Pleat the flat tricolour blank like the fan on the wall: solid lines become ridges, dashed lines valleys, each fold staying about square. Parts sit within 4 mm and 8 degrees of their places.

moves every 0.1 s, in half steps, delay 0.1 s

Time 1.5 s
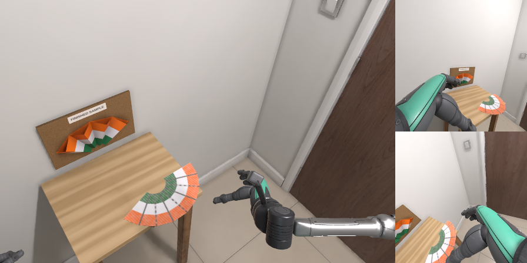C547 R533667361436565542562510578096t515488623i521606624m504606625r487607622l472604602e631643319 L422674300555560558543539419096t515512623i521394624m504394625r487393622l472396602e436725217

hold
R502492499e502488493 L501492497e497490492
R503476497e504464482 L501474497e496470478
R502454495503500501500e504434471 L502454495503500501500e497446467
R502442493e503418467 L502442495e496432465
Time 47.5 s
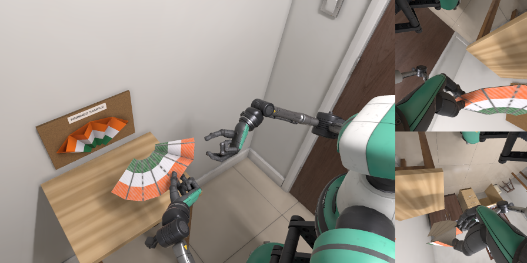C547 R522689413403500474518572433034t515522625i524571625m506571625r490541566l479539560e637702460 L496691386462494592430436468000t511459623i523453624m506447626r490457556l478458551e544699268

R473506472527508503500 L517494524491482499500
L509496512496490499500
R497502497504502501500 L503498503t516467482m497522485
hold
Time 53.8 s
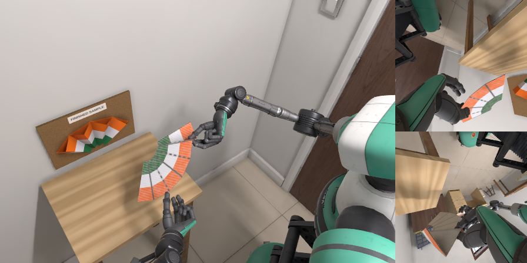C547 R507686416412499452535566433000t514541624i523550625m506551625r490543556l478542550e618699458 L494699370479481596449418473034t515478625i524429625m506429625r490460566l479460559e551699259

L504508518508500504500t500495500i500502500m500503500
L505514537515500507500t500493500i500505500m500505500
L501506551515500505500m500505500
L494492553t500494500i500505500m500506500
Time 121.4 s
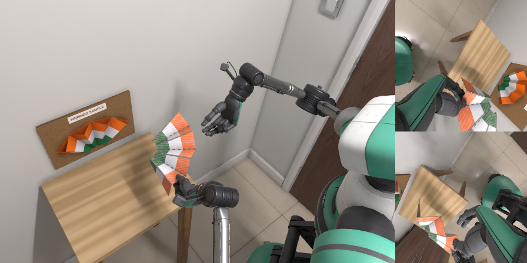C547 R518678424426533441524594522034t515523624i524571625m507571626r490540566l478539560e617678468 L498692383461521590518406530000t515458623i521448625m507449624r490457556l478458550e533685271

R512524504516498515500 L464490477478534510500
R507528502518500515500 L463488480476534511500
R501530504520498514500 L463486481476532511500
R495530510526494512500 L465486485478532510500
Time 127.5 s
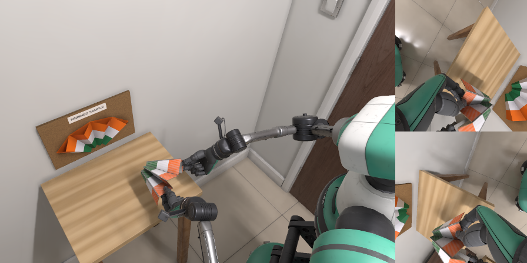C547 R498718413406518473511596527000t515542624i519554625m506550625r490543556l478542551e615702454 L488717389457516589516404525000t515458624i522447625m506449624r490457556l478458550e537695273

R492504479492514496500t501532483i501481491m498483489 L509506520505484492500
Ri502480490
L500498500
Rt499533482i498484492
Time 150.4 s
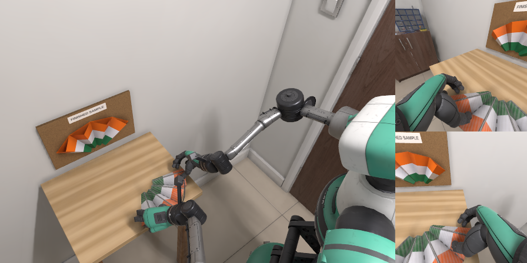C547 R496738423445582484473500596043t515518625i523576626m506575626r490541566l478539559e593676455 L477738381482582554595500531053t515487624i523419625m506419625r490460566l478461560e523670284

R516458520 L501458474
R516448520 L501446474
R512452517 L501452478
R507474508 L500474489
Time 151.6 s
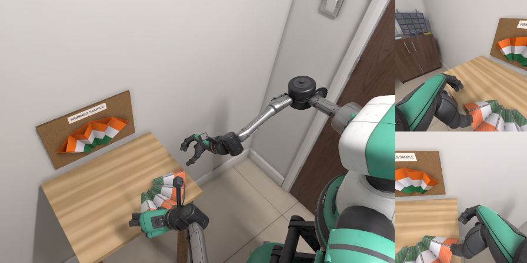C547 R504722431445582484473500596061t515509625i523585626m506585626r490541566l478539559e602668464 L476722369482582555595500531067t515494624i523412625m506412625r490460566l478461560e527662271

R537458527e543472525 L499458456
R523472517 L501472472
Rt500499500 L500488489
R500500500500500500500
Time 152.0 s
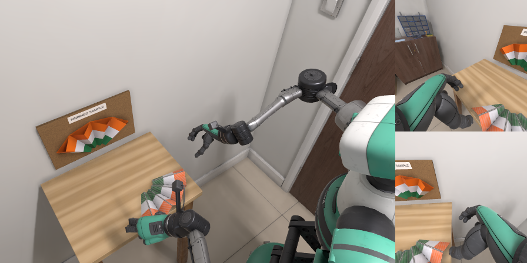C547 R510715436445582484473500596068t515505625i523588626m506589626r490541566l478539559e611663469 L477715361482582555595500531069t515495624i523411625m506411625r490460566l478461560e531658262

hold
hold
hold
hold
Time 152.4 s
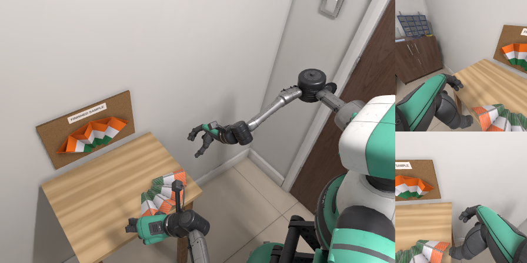C547 R510715436445582484473500596069t515505625i523588626m506589626r490541566l478539559e611663469 L476715362482582555595500531069t515495624i523411625m506411625r490460566l478461560e531658262

hold
hold
hold
hold
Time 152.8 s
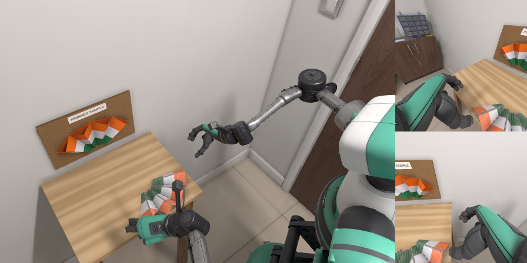C547 R510715436445582484473500596069t515505625i523588626m506589626r490541566l478539559e611663469 L476715362482582555595500531069t515495624i523411625m506411625r490460566l478461560e531658262

hold
hold
hold
hold
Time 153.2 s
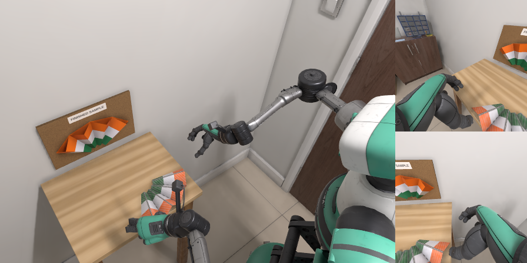C547 R510715436445582484473500596069t515505625i523588626m506589626r490541566l478539559e611663469 L476715362482582555595500531069t515495624i523411625m506411625r490460566l478461560e531658262

done
